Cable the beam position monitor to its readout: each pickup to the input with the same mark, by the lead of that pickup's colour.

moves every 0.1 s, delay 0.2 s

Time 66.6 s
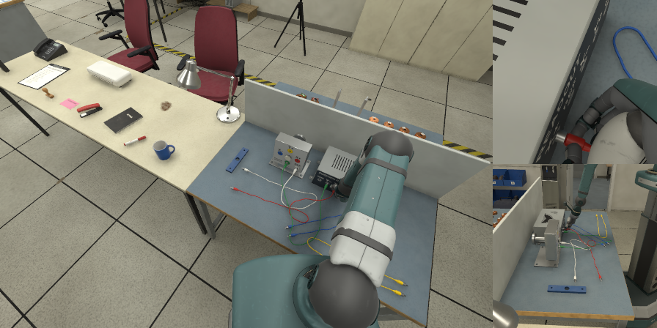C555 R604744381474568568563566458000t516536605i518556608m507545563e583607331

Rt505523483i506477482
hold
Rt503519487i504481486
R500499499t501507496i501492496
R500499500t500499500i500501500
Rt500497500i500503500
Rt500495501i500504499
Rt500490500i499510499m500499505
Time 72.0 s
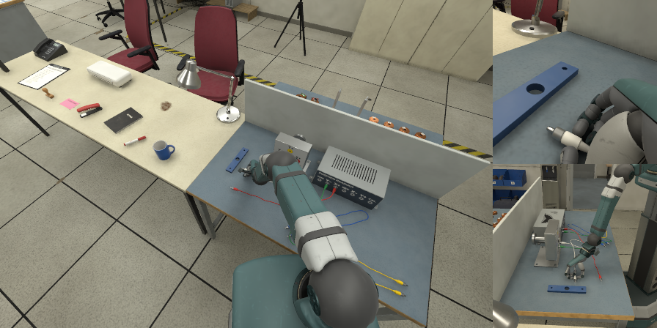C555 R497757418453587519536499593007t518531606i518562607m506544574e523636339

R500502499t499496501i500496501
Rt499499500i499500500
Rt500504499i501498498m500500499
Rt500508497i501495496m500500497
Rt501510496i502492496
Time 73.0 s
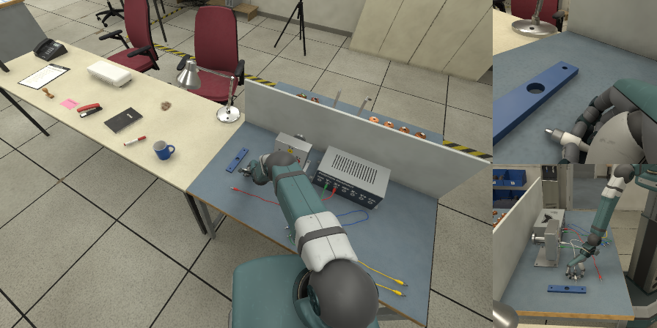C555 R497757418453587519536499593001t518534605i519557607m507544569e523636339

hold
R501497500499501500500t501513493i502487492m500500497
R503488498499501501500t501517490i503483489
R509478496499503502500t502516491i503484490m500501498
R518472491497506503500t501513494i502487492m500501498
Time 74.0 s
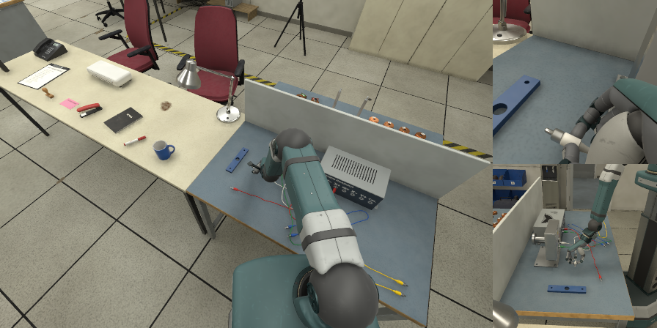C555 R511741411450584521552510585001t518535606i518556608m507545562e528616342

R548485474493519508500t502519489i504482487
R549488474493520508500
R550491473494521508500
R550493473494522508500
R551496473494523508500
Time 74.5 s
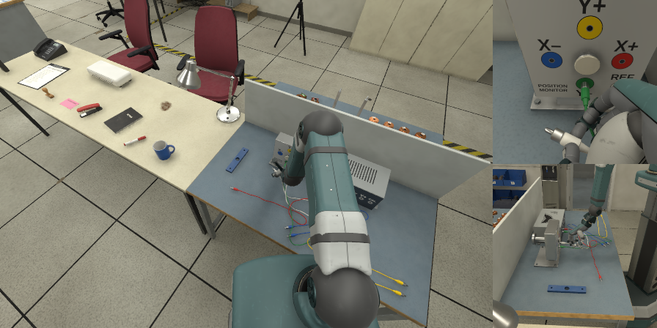C555 R537732397446579530575529559001t518535606i519556608m507545562e542600341

R551500472494523508500
R551503472495523508500
R550506472495524508500
R550508473495524508500
R550511473496524508500
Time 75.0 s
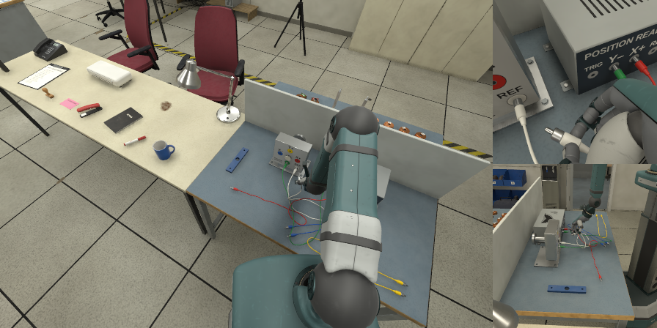C555 R563732383450574545586546520000t518535606i519556608m507545562e559594337

R549513473496524507500
R549515475496524507500
R550515478497524507500
R549514483497521506500
R544513490498518505500
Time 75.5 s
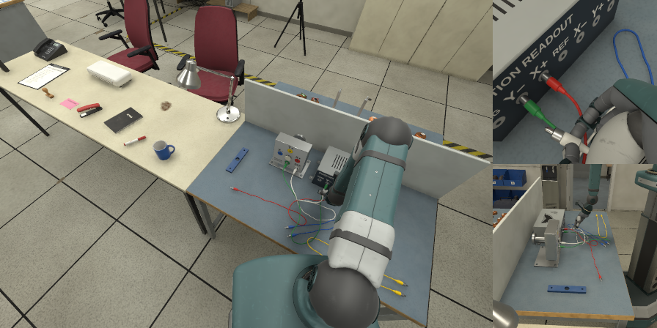C555 R589738370463571560578559478000t518535606i519556608m507545562e577597332

R536511498498513504500
R527508506499508502500
R517505508
R508502504500501500500
Rt502515492i503485489
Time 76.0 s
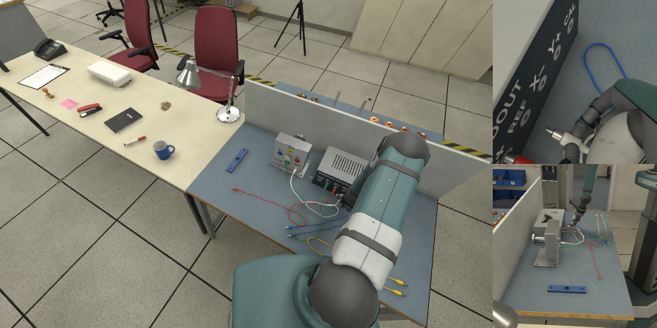C555 R608744369474571566565563457000t518535606i519556608m507545562e588604327

Rt501510495i502488492m500501499
Rt501508497i502491494
hold
Ri499490494m500499501
hold
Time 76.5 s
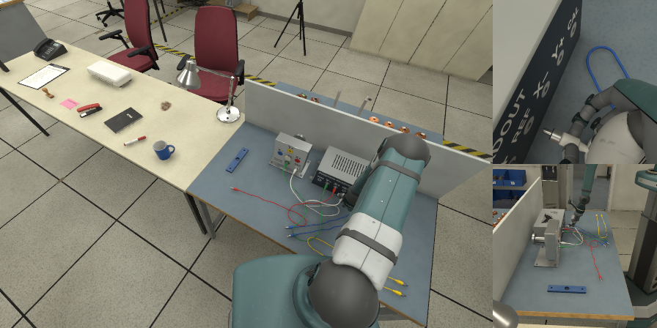C555 R610745369475571566565563457002t518535606i521556608m507546561e589605327

R500500502
R501501505
R502501507
R502501505
R502500504
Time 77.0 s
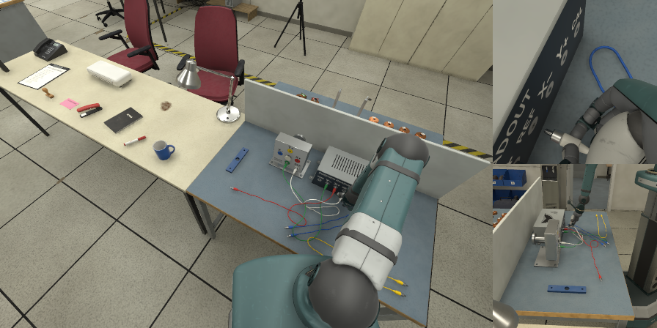C555 R610745371474571566565563457001t518534606i518556608m507545562e589605327

R503499505
R503499505
R502500504
R502500503
R503498502t502509496i502490494
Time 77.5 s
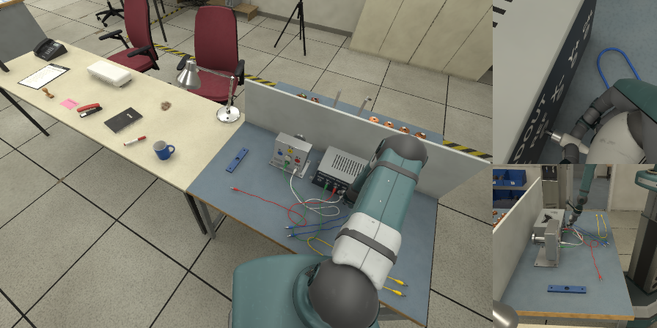C555 R611745373474571566564563457001t518534606i518556608m507545562e588606327

R503498503t502511494i502488492
R503499503t503513493i503487491
R503499504t503515492i503485489
Rt503517490i501483487
Rt504519489i504482486
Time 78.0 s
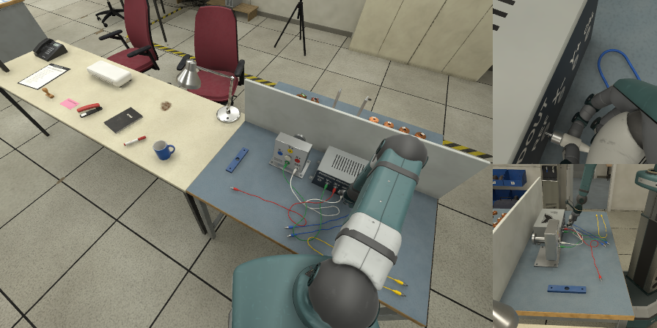C555 R612745374474571566564563457001t517535606i520556608m507545562e589607327

Ri504482487
hold
R502499504t505524485i506477482
R505499507t505525483i506476480
R506499510t505526483
R507499511
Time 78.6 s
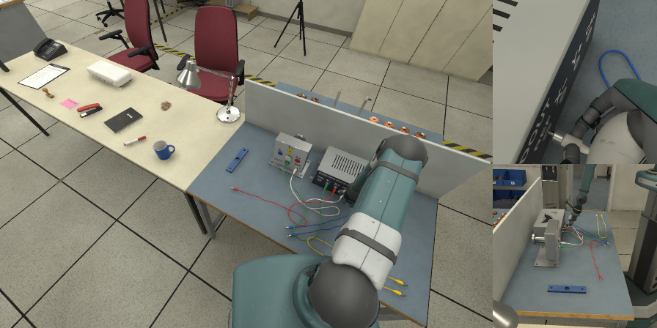C555 R612744374474571566564563457001t517535606i519556608m507545562e589607327

R507498511
Rt506526482
R505498508
R502499504
R502499503
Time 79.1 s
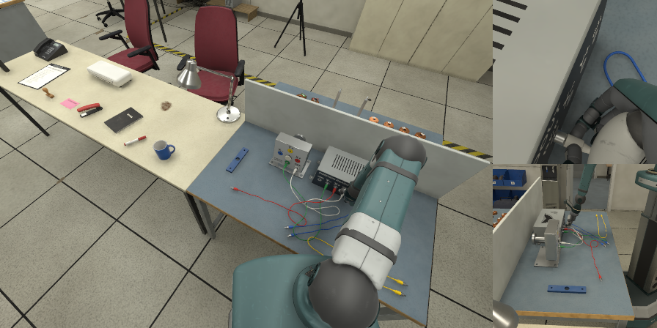C555 R613744376474571565564563457000t515536606i519556608m507545562e589607328

hold
hold
R501500500
R500500498
hold
hold
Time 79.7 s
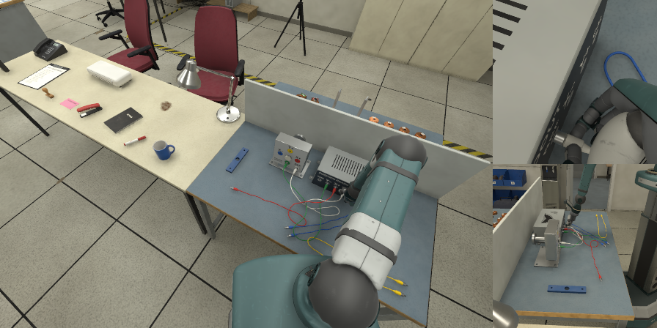C555 R613744376474571566565563457000t516536606i518556608m507545562e589607327

Rt504520487i505480486
R500500500t501507496i501492496
Rt500499500i500501500
Rt500497500i500503500
Rt500495500i499505500
Rt501490501i499511499m500499505
Rt501491501i499509499m500499506
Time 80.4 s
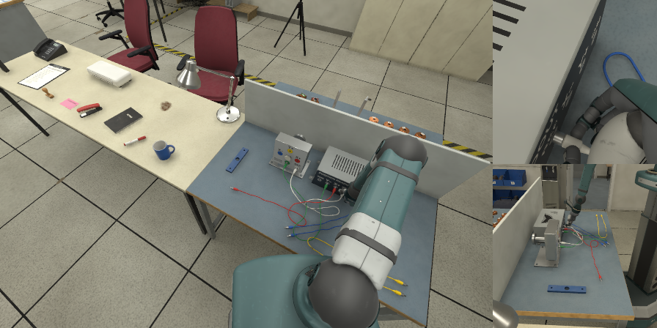C555 R613744376474571566565563457004t516533606i518558608m507545562e589607327

Rt501497500i499505500m500500507
Rt501502499m500500506
R500499498i500499500m500500505
R499494490500501500500m500500504
R497488480500502500500
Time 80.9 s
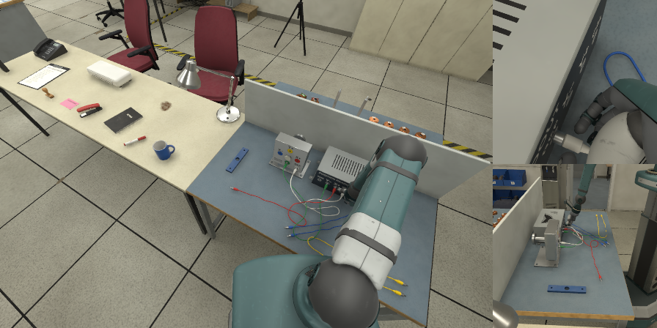C555 R613744375474571566565563457014t517526606i517567608m507544571e588607327

R492484470500502500500
R485483466
R470484473501493497500
R455487485502485495500
R446491497502479493500
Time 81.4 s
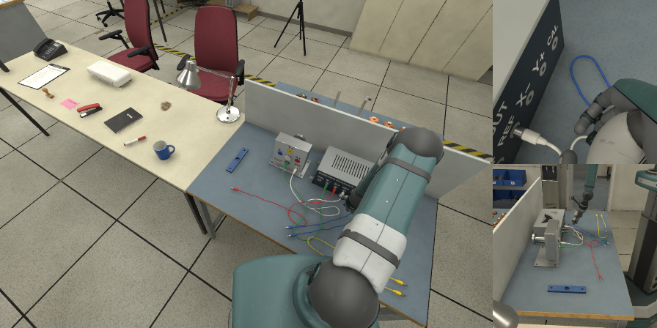C555 R608737362476571566565563456013t517527606i517567608m507544574e589598324

R442494506502475492500
R442496512503473492500
R442497514504472492500
R441500514504472491500
R441502515504472492500
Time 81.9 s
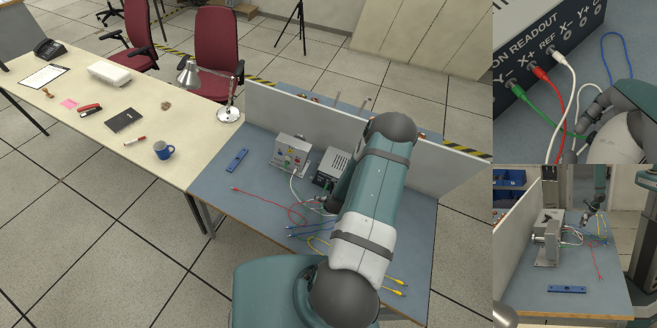C555 R579733362459573555584553493013t517527606i517567608m507544574e576593331

R441504516505472492500
R440506515505472492500
R440508515506473492500
R441509515506473492500
R441510514507474492500
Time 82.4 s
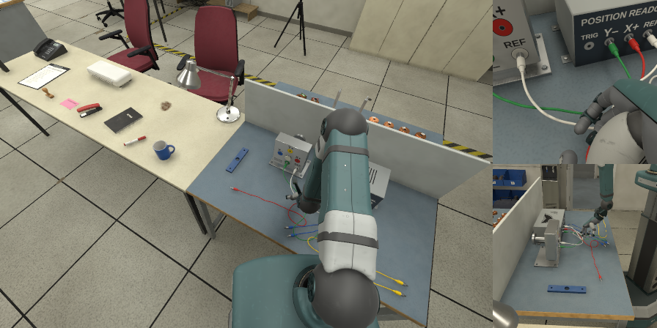C555 R547735369447577536583537542013t517527606i517567608m507544574e555597339

R441511514507474492500
R441512514507475492500
R441512513508476492500
R443513513508477492500
R445513512508478493500
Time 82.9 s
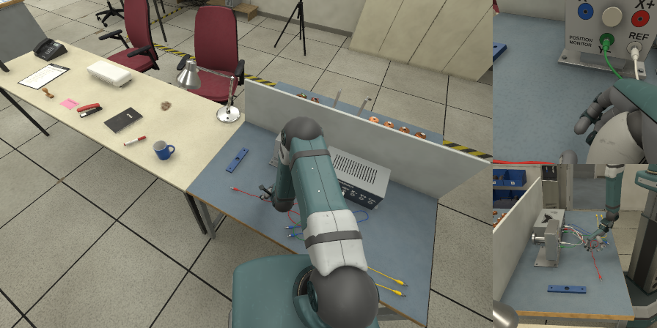C555 R517741376447582520557518580013t517527606i517567608m507544574e532606341

R451512511508481494500
R460510509506485495500
R477506505504492497500
R492501502
R499500500
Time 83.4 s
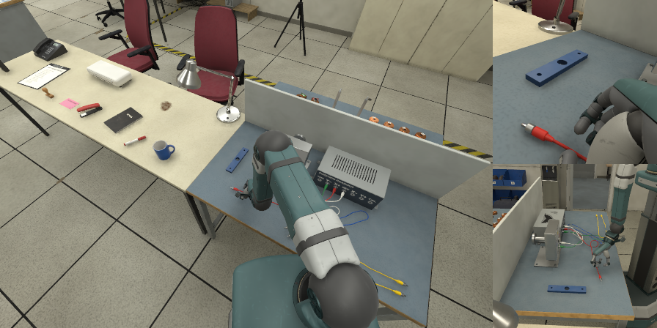C555 R492748381452587513527500596013t517527606i517567608m507544574e515615339

hold
R498501501500500500500
R491506507500499500500
R485511513500498500500
R484515515500498500500
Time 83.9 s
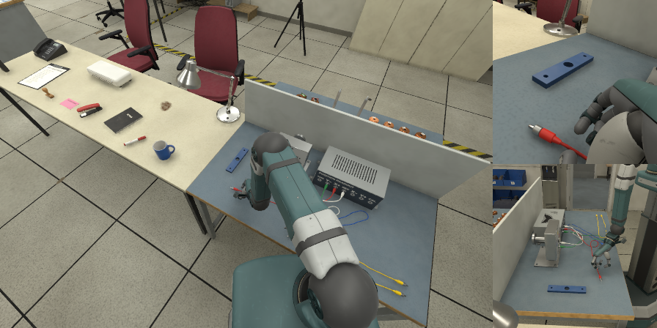C555 R490748382452587513526500597013t517527606i517567608m507544574e514616339

R487517512
R492515507500499500500
R497512504
R499507501
hold
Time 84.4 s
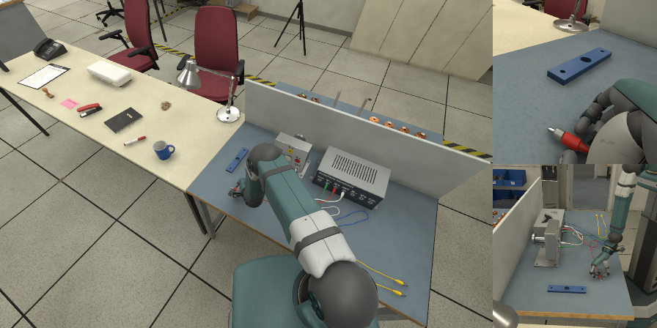C555 R483756388451587512523500597013t517527606i517567608m507544574e511625337

hold
Rt500504501i501496501
hold
Ri501495500
Rt499503500i500495500
Ri500495500
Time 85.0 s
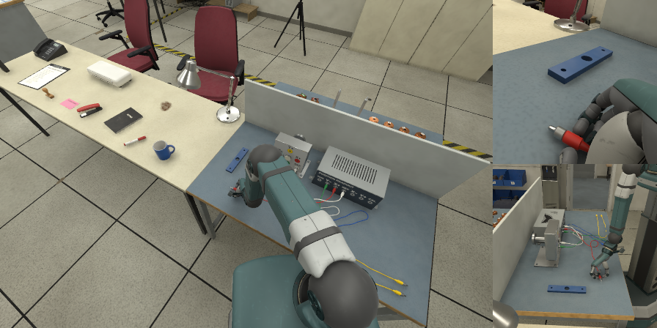C555 R483757388451586512523500597009t518530606i518563608m507544574e511627337

Rt499502500i500495500
Rt499503500i500495500
Rt499499500i500499500
Rt500503498i501497498m500500499
Rt500507496i501494496m500500497
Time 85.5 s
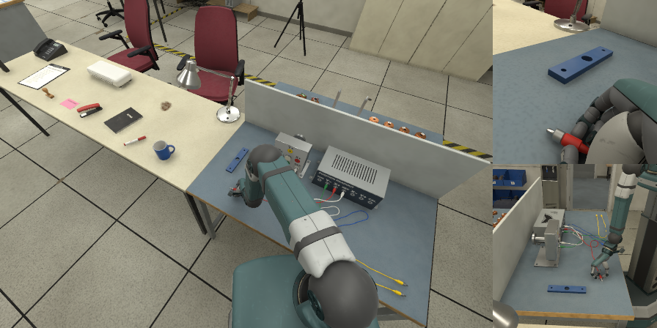C555 R483757388451586512523500597003t518533606i518557608m507544574e511627337

Rt500509496i501492496
Rm500500497
Rt501508497i502491496m500500497
Rm500500497
Rm500500497
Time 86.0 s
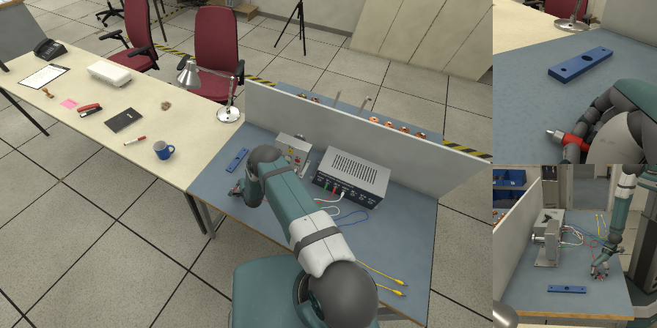C555 R483757388451586512523500597001t518534605i519557607m507544571e511627337

Rm500500497
R500500500t501510495i501489494m500500497
R502492500499501501500t502516491i503483489m500500497
R504482500498503502500t502516492i503484490m500500497
R511472501496507504500t501512494i502488493m500500497
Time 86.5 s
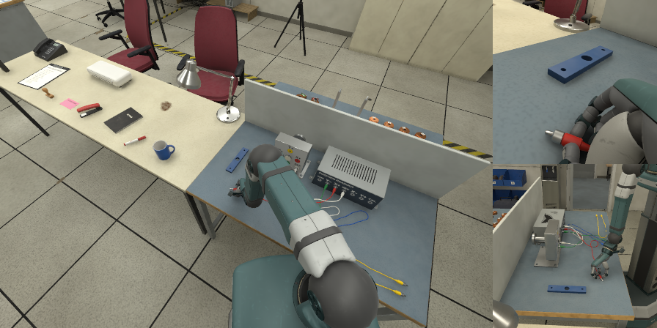C555 R483757388451587512523500597001t518535605i519556607m507544566e511627337

R519469501494512507500t501507497i502492496m500501498
R526472502492517510500t501508496i501491495
R530478502490521511500t502511494i499489493
R532483502490522512500t503513493i501488492
R533486502491523512500t503515492i502486491
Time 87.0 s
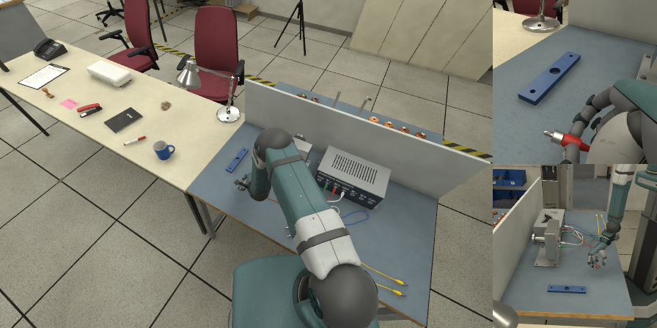C555 R492742389443581514543514589001t517534606i520556608m507545562e516612339

R533489502491523512500t502511495i502489494
R532490502491523511500t501507497i501492496
R532490502492523511500t501507496
R533490501492523511500i501492495
R533490502492523511500
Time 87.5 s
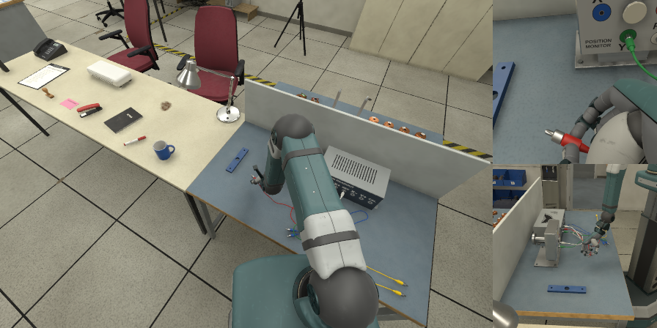C555 R509735390435571528570540559001t518534606i519556608m507545562e526602340

R532492501492524510500t502509496i502491495
R532492501493524510500t502511495i502490494
R532492502493524510500t502513493i503488492
R532492502493524510500t502515492i503486491
R532493502494524509500t502516491i503485490
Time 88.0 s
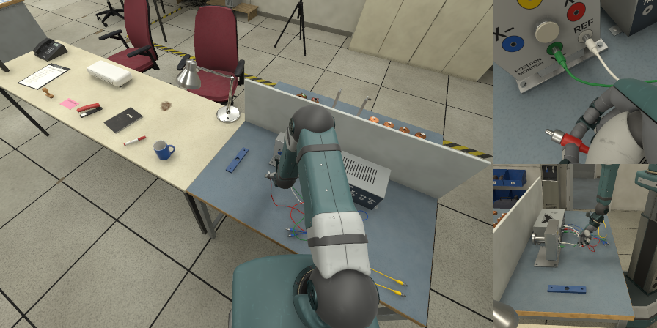C555 R526730392439563548577561518001t518534606i519556608m507545562e535595339

R532494504494525509500t503518489i504483488
R532495507494525509500
R532496511495522507500t503519489i504482488
R531498514496519506500
R525500517497513504500
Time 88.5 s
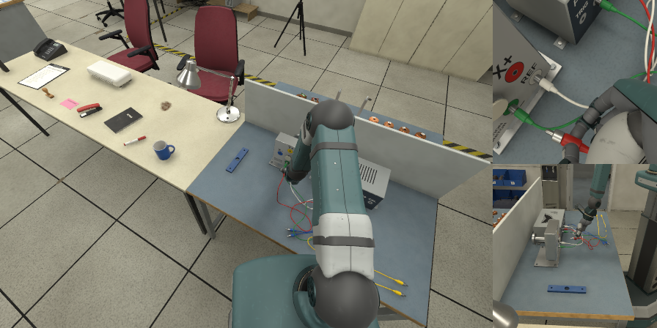C555 R544726395455560566564574477001t518535606i519556608m507545562e544591338

R517502516499507502500
R510502510500503501500t502518490i504483489
R504501503500501500500t502516491i503485490
R501499500t502512494i503488493m500500499
Rt502509496i502491495
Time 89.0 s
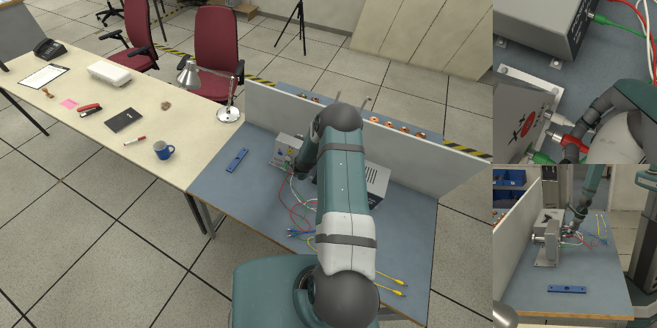C555 R554727402464560571554575463001t518535606i519556608m507545562e550593338

hold
Rt501509496m500500501
R501500503
R502501506
R503501507500501500500
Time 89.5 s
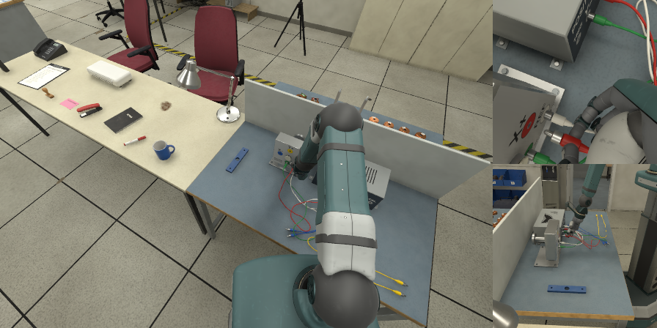C555 R554727402464560571555575464001t518534606i520556608m507545562e550593338

R503500506
R503500505
R503500505
R504500505
R504500505500501500500
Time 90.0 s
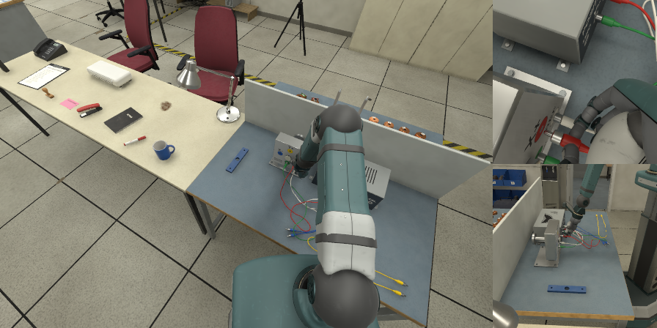C555 R555727406464560571554575463001t518534606i520556608m507545563e550595339

R503500504
Rt503511494i501489493
Rt504513493i502487492
Rt504515492i502485490
Rt505518490i503483488
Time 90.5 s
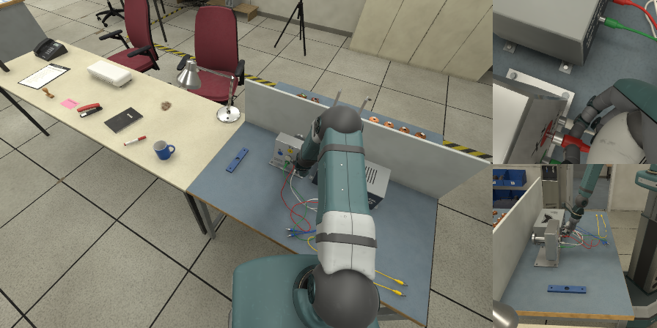C555 R556727407465560572554575463001t517534606i520556608m507545563e551595339

Rt504520489i504482488
Ri504482487
R502500504t505525484i505478483
R504499508t506526482i506476481
R505498512500501500500i506476480
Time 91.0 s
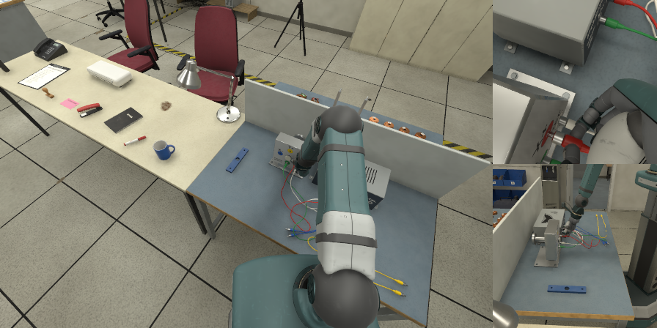C555 R556727407465560572554575463001t517535606i519556608m507545563e551595339

R504497514
R504497514t505526482
R503500511
R503501510
R505501509
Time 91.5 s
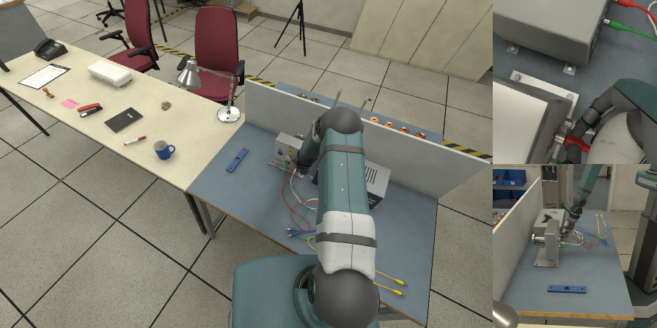C555 R558726410465561571554575462000t516535606i518556608m507545563e552596340

R506500508
R504498508
R503497509
R501498510
R500499509
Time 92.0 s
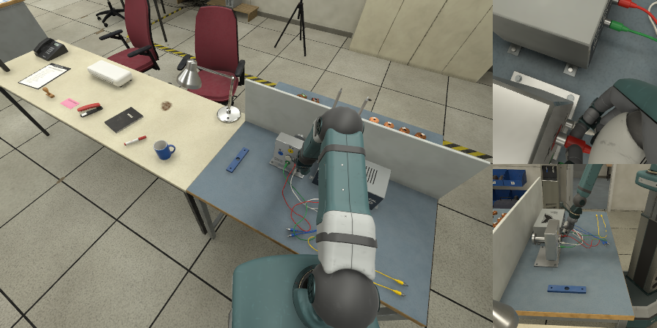C555 R558726409466561571554575462000t514536606i518556609m507545563e553596340

R500500506
R501500504
hold
hold
R500501501
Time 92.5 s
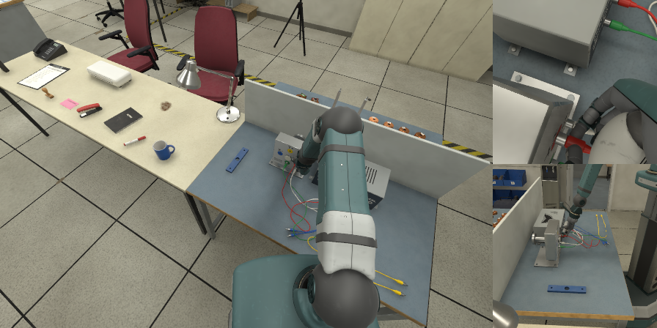C555 R558726409466560572554575462000t514536606i518556609m507545563e552596339

R499501499
R499502499
hold
R499501499
hold
Rt504520487i504480486
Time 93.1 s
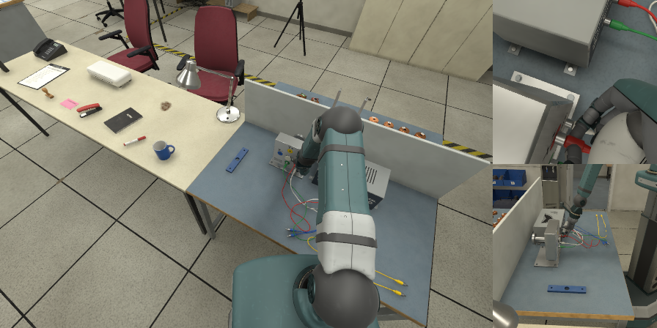C555 R557727409465560572554576463000t515535606i518556609m507545563e552596339

R500501500t501507496i501492496
Rt500499500i500501500
Rt500497500i500503500
R500501501t500495500i500505500
Rt501489502i499511499m500499505
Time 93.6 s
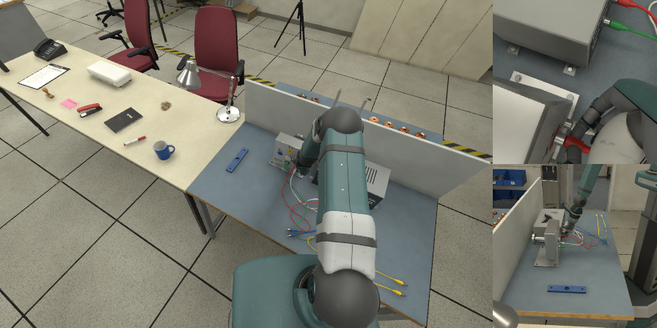C555 R557726409465560572554576462002t515534606i518557609m507545563e552596339

Rt502489502i499509499m500498507
Rt502497500i499505499m500499508
Rt501502499m499500506
R500499498i500499500m499500504
R499494489t500502499m500500503
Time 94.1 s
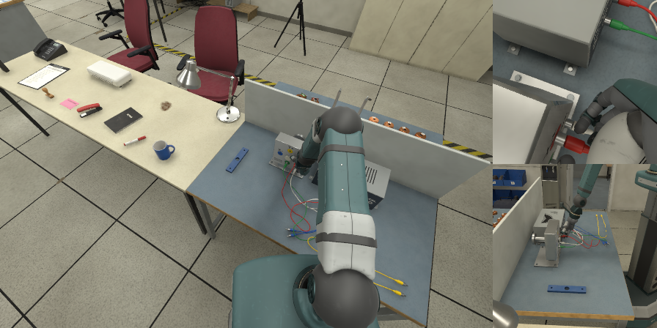C555 R557727409465560572554576462016t517524607i517567608m507543570e552596339

R498489478m500500502
R493486467500499500500
R489485459500497499500
R490494450502489496500
R492505445504481491500
